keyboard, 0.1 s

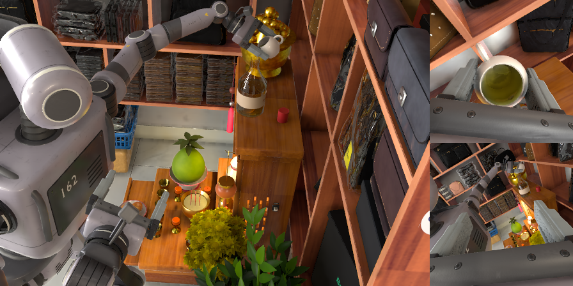R -117 648 616, 22 7 97, 94 27 -23, 94. L 219 811 1448, 86 45 -24, -46 47 -75, 69. Camera 1913, 3 65 76, 100 -4 0

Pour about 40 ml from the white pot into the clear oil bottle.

L> r1 w1 l1 x6
